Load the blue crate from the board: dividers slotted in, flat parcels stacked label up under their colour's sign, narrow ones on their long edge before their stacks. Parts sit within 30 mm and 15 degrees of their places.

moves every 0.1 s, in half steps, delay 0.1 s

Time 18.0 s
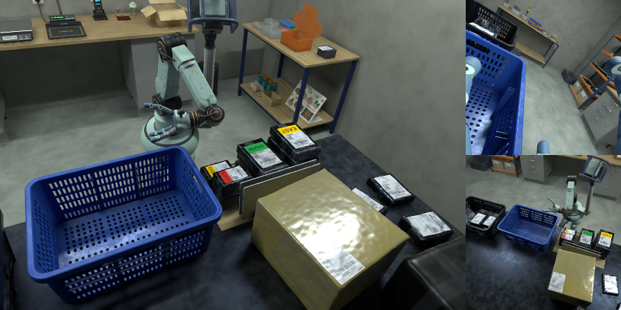C540 R438679500405508471470495595142t500418647i571541647m429541647e448629575

hold
R500494500
R500482500e500484502
R500468500e500468500
R500456498e500458502
R500450498e498456504
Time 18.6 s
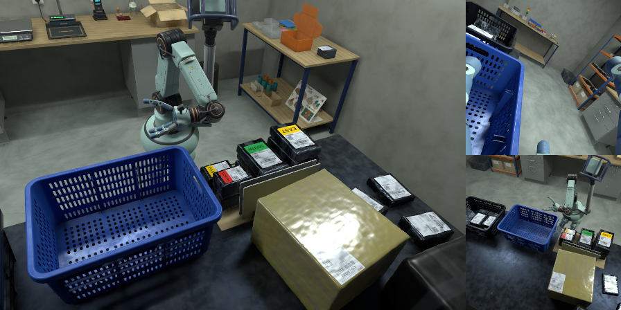C540 R438674500405508471470496595142t500418647i571541647m429541647e448625575

R500450500e498456504
R500456500e500456500
R500458500e502456500
R500458500e502454498
R500460500e504454498
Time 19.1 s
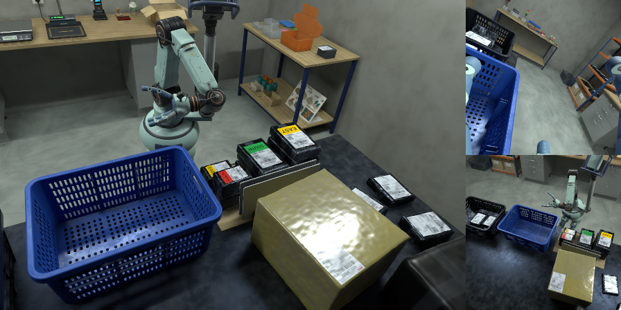C540 R438661500405508471470496595142t500418647i571541647m429541647e448613576

R500466500e506454496
R500480500e508460492
R500496500e506480492
hold
hold
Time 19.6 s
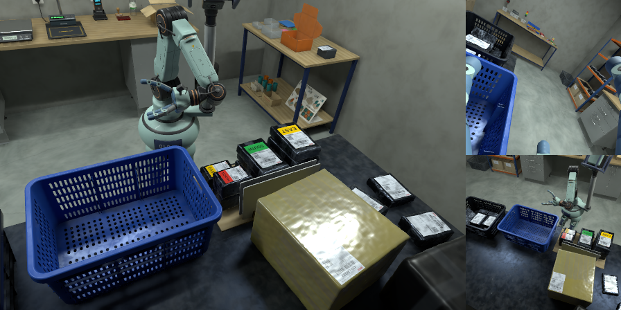C540 R438655499405508471470495595142t500418647i571541647m429541647e449602574

hold
hold
B500500501
B501500508
B502499520
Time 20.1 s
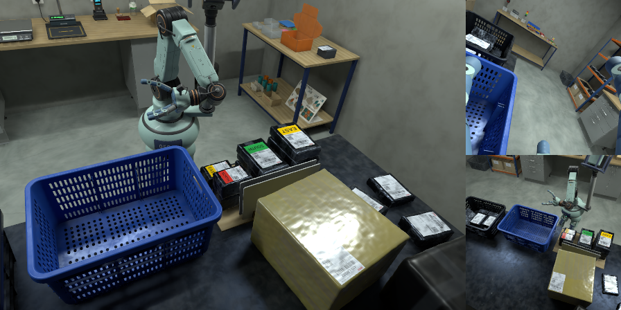C540 R438655500405508470470495595142t500418647i571541647m429541647e449603575

B503498534
B505497546
B506497555
B507497563
B507497570
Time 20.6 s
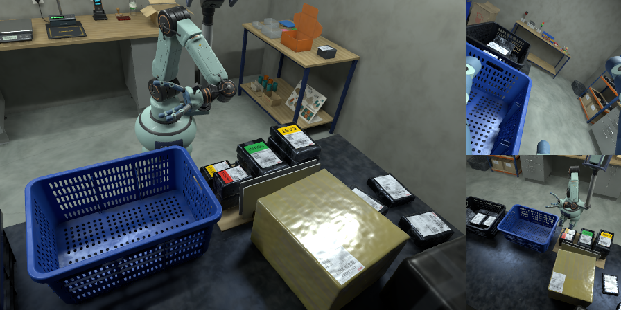C540 R453655499411508456455495589142t500418647i571541647m429541647e452603575

B507496574
B508496576
B508496575
B507497572
B507497568
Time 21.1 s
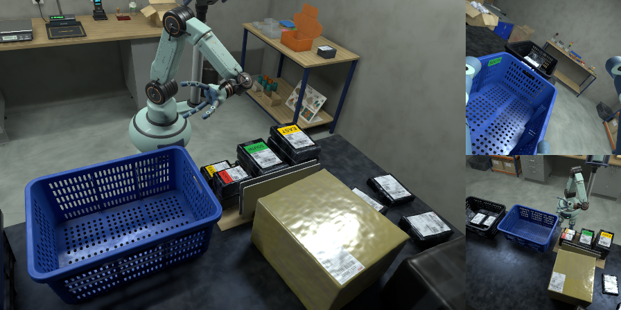C540 R478655503427508432432495573142t500418647i571541647m429541647e456603576

B506497560
B505497550
B504498540
B503499529
B502499516
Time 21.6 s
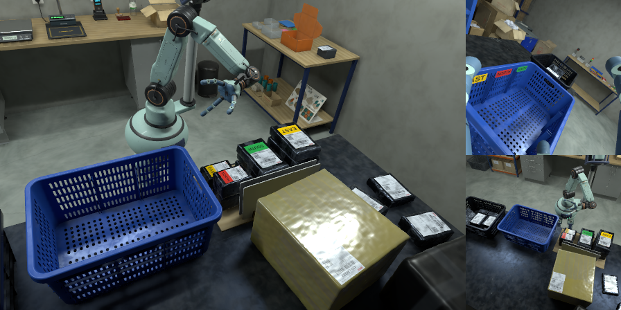C540 R495655511441508419419495558142t500418647i571541647m429541647e460603578

hold
hold
hold
hold
hold
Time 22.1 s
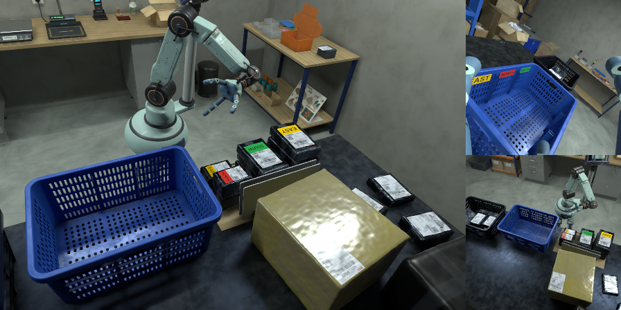C540 R497655512443508418418495557142t500418647i571541647m429541647e460603578

R500500496500510480500t500504500i496498500m504498500
R500500494498520462500t500512500i490494500m510494500
R502500492498524456500i490494500m510494500
R504502494498524454500t500510499i491495499m509495499
R504502496496526456500t500507500i491495500m509495500
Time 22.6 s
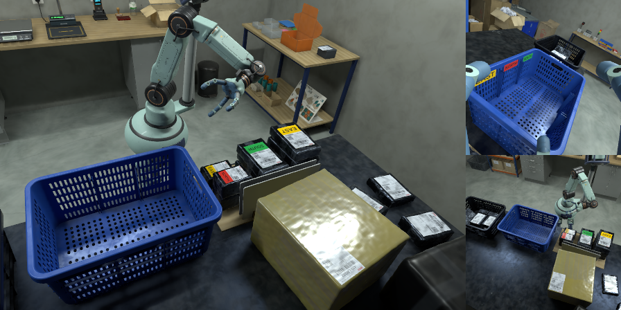C540 R497656511435527429431520570122t500430647i560534647m440534647e460603577

R506502498494528458500t500506500i490495500m510495500
R510506500494530458500t500505500i490494500m510494500
R512508500494530460500t500506500i490494500m510494500
R514510500494532462500t500507500i490494500m510494500
R516510502494534462500t500508500i490494500m510494500
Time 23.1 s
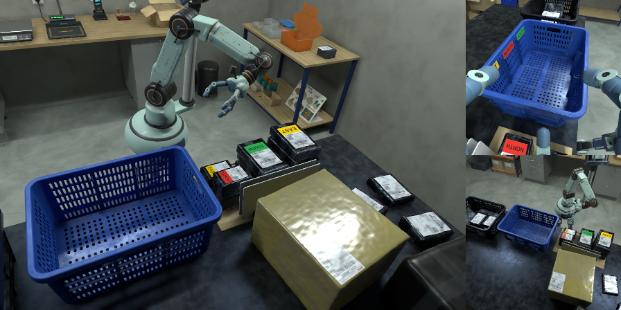C540 R500658511432547444462543582097t500439647i547527647m453527647e462604575

R520510502492534464500t500508500i490494500m510494500
R522512502492534464500t500509500i490494500m510494500
R524516502492536466500t500509500i489494500m511494500
R524516502494538468500t500509500i489494500m511494500
R528516502494538468500t500512500i489494500m511494500
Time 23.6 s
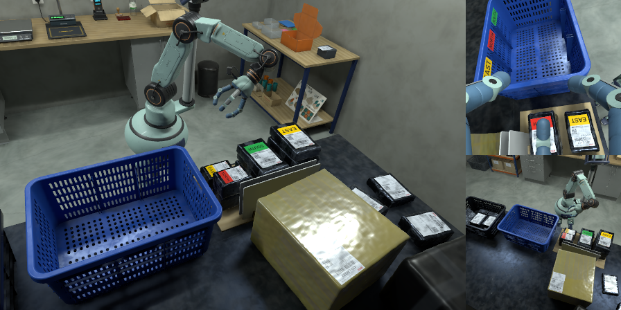C540 R506662512435567463508554584066t500452647i532519647m468519647e466607571

R530516502492538468500t500512500i489494500m511494500
R530520500492540470500t500512500i489494500m511494500
R532520500494542470500t500512500i495497500m505497500
R534522498494542472500t500512500i495497500m505497500
R536522498494542474500t500512500
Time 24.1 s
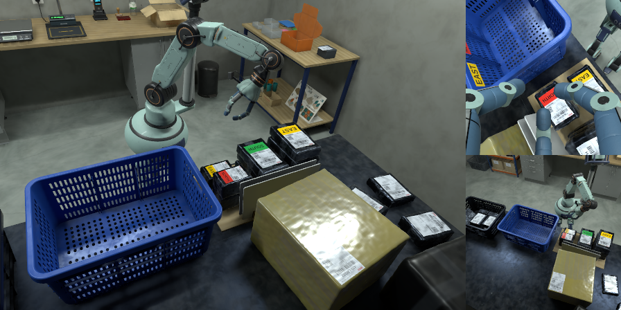C540 R514667513446582482553550569033t500470647i519511647m481511647e470610567

R538524498496544474500t500507497i488493495m512493495
R538526496496544474500t500504500i499499500m501499500
R540526494496544474500t500502500
R540526492496544476500m495503502
R542528490498544478500
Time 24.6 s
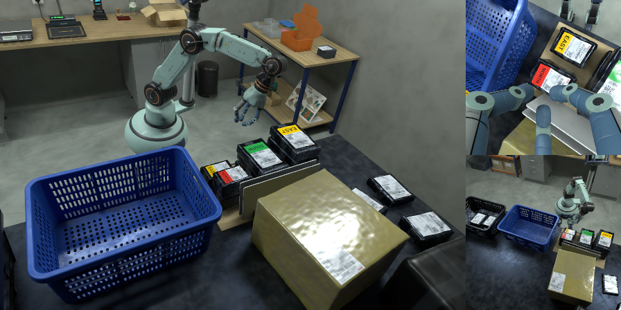C540 R526674513463593498586535537021t500480646i515509647m485509647e474614561

R542530490500546478500i501501500
R542530488500546478500
R542532486500546478500
R544532482502548480500
R544534482502548480500
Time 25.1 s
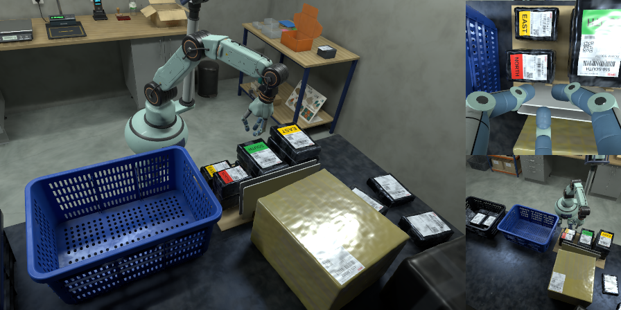C540 R538683510483598510598517495023t500480646i516510647m483510647e477618556

R544536480504548480500
R544536478504546480500
R542536474506546482500
R542538474508546482500
R542540472508548482500
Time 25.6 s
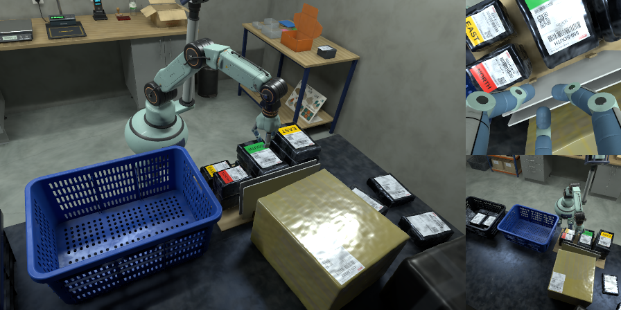C540 R551693504506598518588503453023t500480646i516510647m483510647e480624549

R540540470508548482500
R538540468510546482500
R538544466512546482500
R538544464512546484500
R534542466512544484500
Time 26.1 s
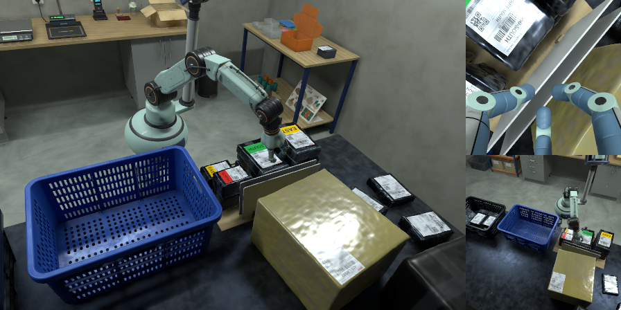C540 R564705495531593520555499417023t500480646i517510647m483510647e482631542

R520526478508528490500
hold
hold
hold
R516532520500498498500
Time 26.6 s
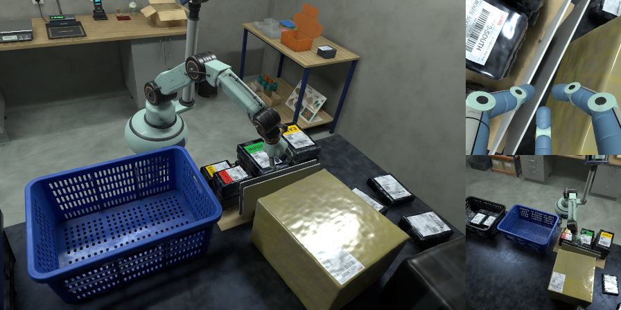C540 R567708492537591519544500410023t500480646i517510647m483510647e482633540

R530562534
R526566530500498500500
R514554516
R506546506
R500538502
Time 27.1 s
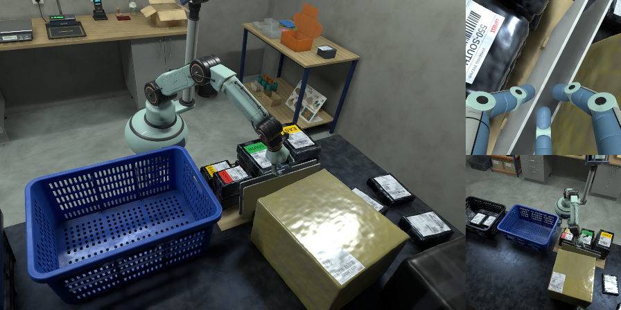C540 R572722498538591520545500411023t500480646i516510647m483510647e486636540

R500520500
R500506500
hold
hold
Rt500504500i495497500m505497500
hold
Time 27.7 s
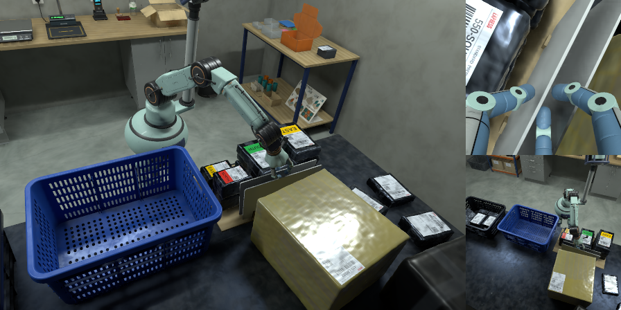C540 R572726498538591519545500411023t500481646i516510647m483510647e487637540

Rt500504501
Rt500504500i495497499m505497499
Rt500505500i495497500m505497500
Rt500506500m505497500
Rt500505500i496497500m504497500
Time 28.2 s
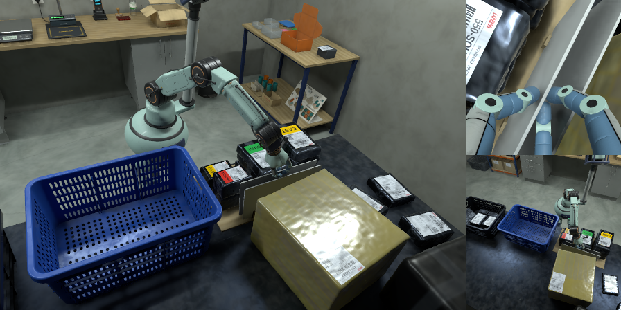C540 R572726498538591519545500411007t500487647i509506647m490506647e487637540

Rt500500499i495497499m500499499
Rt500508496i491494494m509494494
Rt500521487i477486481m524485481
Rt500531478i467480467m535480467
Rt500533475i466479463m536479463
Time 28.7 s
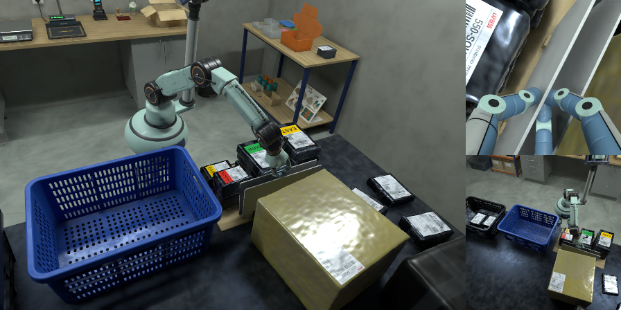C540 R572726498538591519545500411000t500490646i505504645m494504645e487637540

R500498500t500532476i466479463m535479463
R500488500t500531477
R498474498
R494448498
R490424496
R482410494
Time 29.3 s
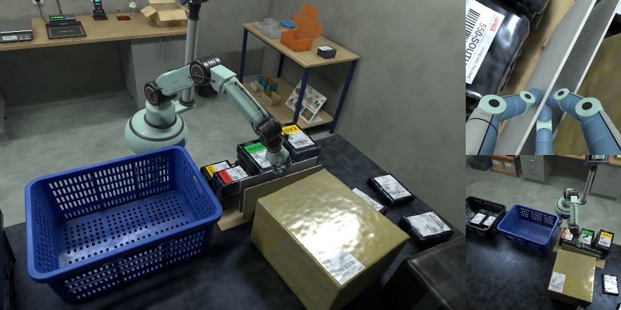C540 R571720498538590519545500411000t500491646i505504645m495504645e485635541

R476406492
R466402490
R458404488
R456400488t500527479
R456404488m534481464
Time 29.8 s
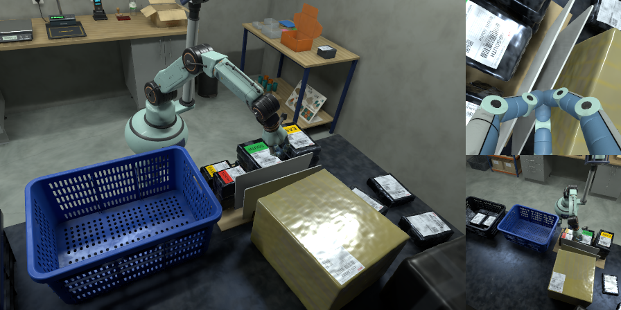C540 R562691495538590519545500411000t500494644i505503645m495502645e476624544

R452404486500502502500t500500502i499499502m501500502
R448410486500504502500
R434424482500512500500t500501502
R420440478500522500500t500503498i495497497m505498497
R408462474500530500500t500517490i478487484m522488484
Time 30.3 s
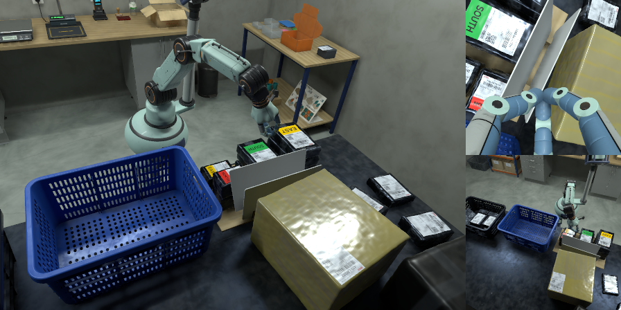C540 R549669491539591517541500409000t500491647i507504648m493504648e468618547

R432484480500524500500t500513493i483490489m517491489
R472496492t500505498i492496496m507496496
R498502498500502502500t500503499i494497497m505497498
Rt500503498m505497497
Ri494496497
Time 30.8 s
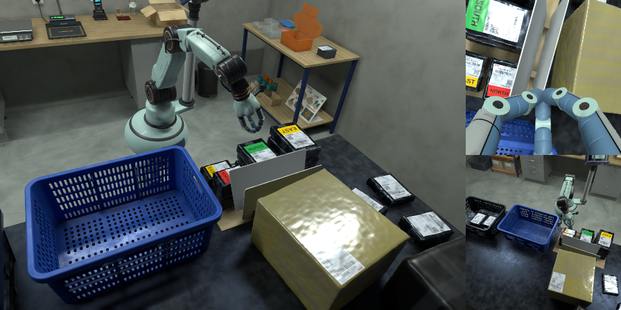C540 R536664486541590511526500404000t500492647i506503648m494503647e460612551

hold
R504514508496498498500t500503498i496497497m504498497
R516542526490494496500t500496499i503502498m497502499
R526564542486490494500t500488500i512507499m489507500
R528570546484488494500t500486500i515509499m486508500
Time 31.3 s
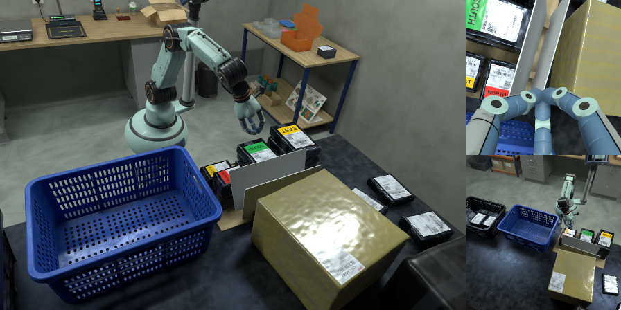C540 R537668489542590509528496404000t500491646i507503647m493503647e459610554

R528572546484488494500
R528572544484488494500i507504500
R528570544484488494500
R528570544484488494500m499501500
R526570544484488494500i499500500m501500500
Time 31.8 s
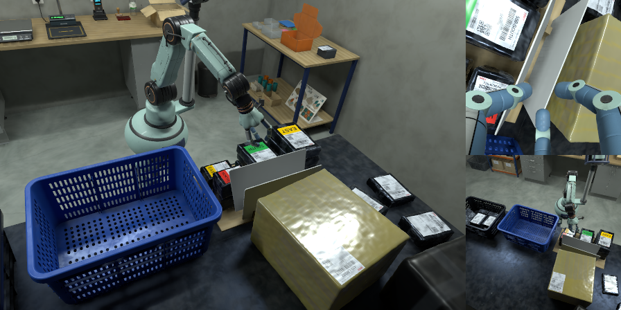C540 R545688501547588500538480410031t500477646i521511646m480511647e458606562

R528572546484490492500m501500500
R522556536486492494500
R510528518
hold
hold
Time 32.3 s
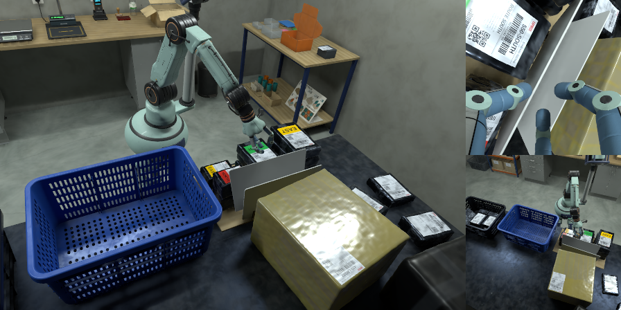C540 R551703510551585493543467416030t500477646i520511646m480511647e460606564

R524532496
R544562494502502502500
R540568490
R522552488
R510542490
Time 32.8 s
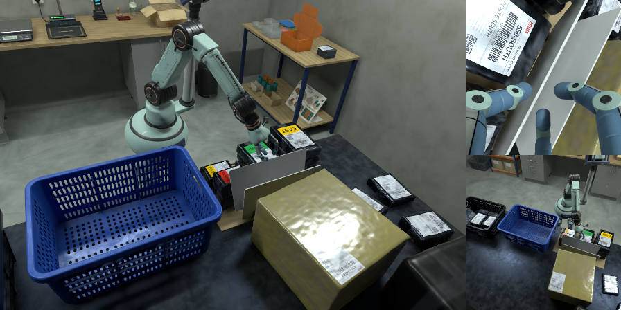C540 R558715509550586493543469415030t500477646i520511646m480511647e470613558

R504534490
R504520494
hold
hold
R498498500
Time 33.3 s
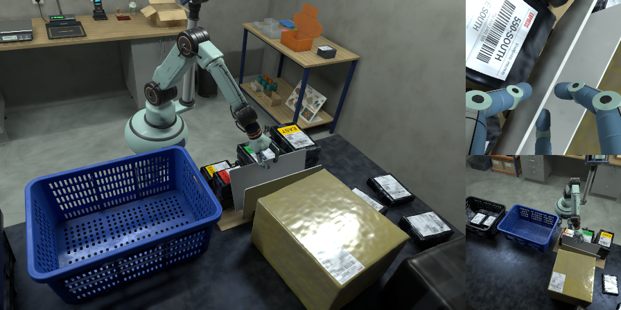C540 R559721507551586493543468415030t500477646i520511646m480511647e472615556

hold
hold
Rt500504500i497498500m504498500
hold
Rt500504500i496498500m505498500
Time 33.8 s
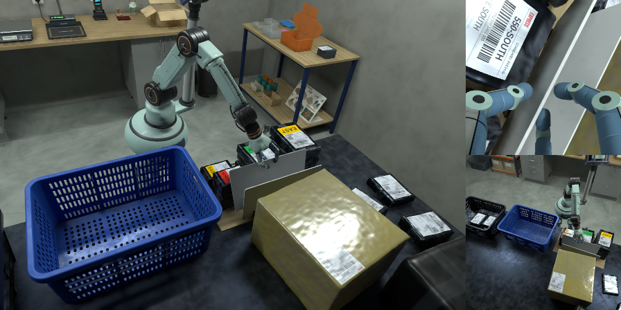C540 R559721507551586493543468415027t500478646i519511646m482510647e472615556

Rt500504500i496498500m505497500
Rt500504500m505497500
Rt500504500i496498500m505497500
Rt500504500i496498500m505497499
Rt500504500m505497499
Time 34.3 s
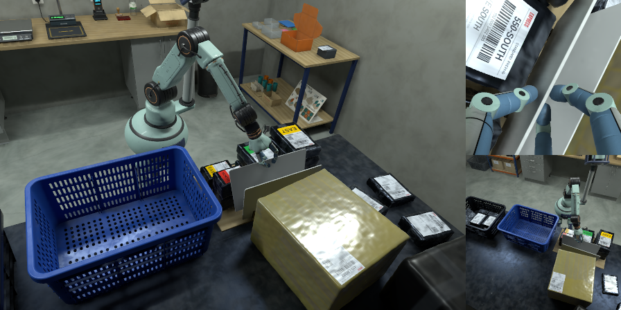C540 R559721507551586493543468415014t500485646i514508646m488507647e472615556

Rt500504500i496498500m505497500
Rt500505500i496498500
Rt500499500i496498500m499500500
Ri496497500
Ri496497500
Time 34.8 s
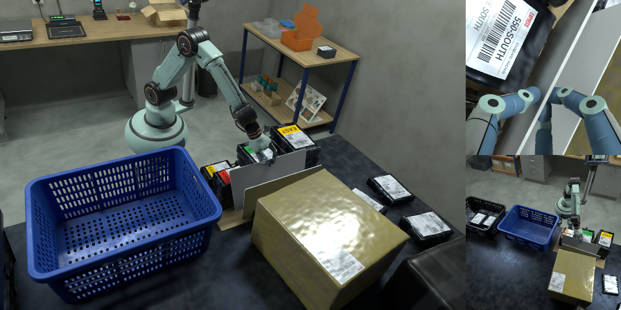C540 R559721507551586493543468415006t500487647i509506647m492505647e472615556

Ri496497500
Rt500507497i493496495m508496496
Rt500520489i478487482m523487483
Rt500530480i468481467m534481468
Rt500531477i466479462m535480463
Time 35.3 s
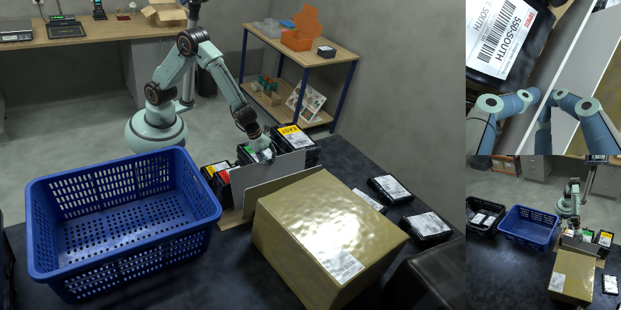C540 R559721507551586493543468415000t500489646i505503645m494504645e472615556

R504496494504500502500t500530478i466480463m534480465
R508488484510500504500
R514480470518500508500
R520474458524500512500
R520462454526500514500
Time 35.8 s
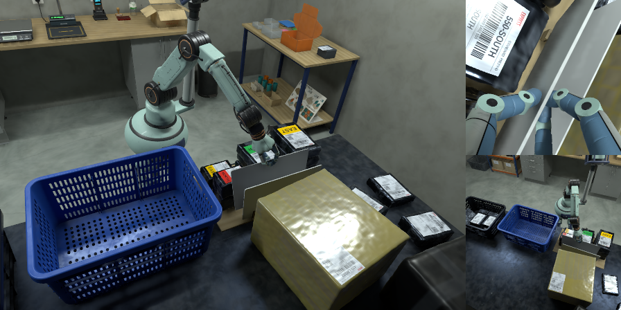C540 R561718503547588502544479413000t500490645i504503645m494503644e474618553

R516448460524502512500
R508436470518502508500
R498426476514500506500
R488418482510500504500
R480412490
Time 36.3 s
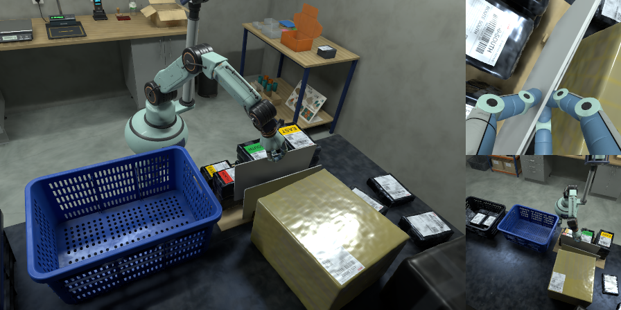C540 R563701495538591518545499411000t500490645i504503645m495503644e478626544

R474410494
R470408496
R466410494500502500500
R462414492500504500500
R450422488500510500500
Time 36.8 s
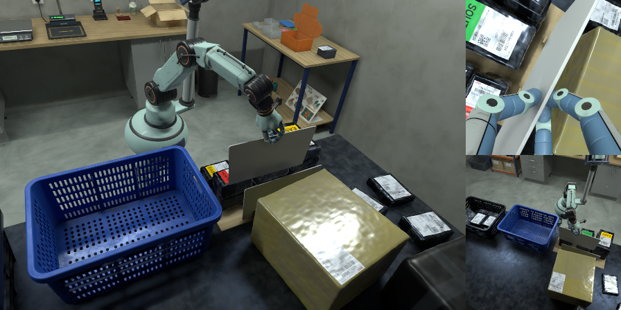C540 R554674492538591518544500410000t500490645i504503645m495503644e471620546

R432438484500518500500
R416456478500526500500
R408478476500532500500
R406492474500538500500
R406498474500538502500
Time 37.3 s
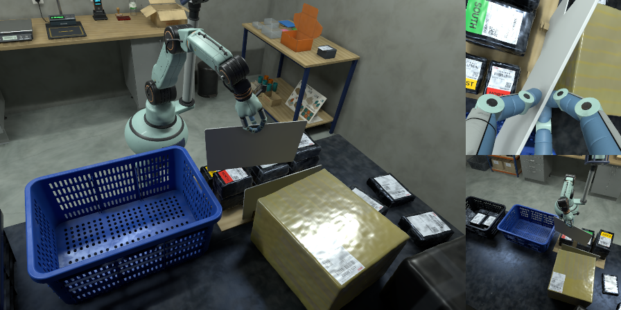C540 R534664486542590509523499403000t500490645i504503645m494503644e460612552

R408500474500536502500
R408502472500536502500
R408500472500538500500
R406500472500538500500
R408500474500538502500
